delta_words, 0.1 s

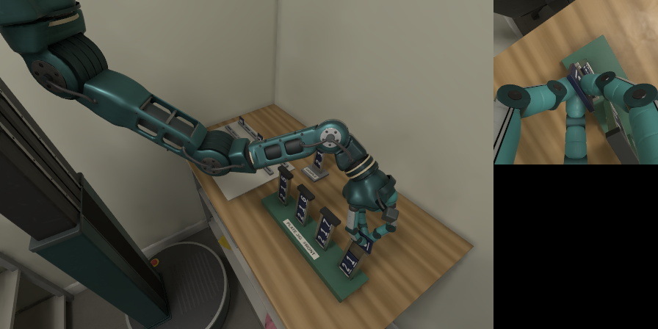R 242 486 264, 11 93 -36, -83 29 48, 2, tips 0 -8 151, 11 7 153, -6 3 152. Base. Camera 1551, -3 69 72, 100 5 0

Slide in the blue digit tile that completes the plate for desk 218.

R down 2 away 6 tipaway 1 close 2t500508496i486492492m512493492 B500500500
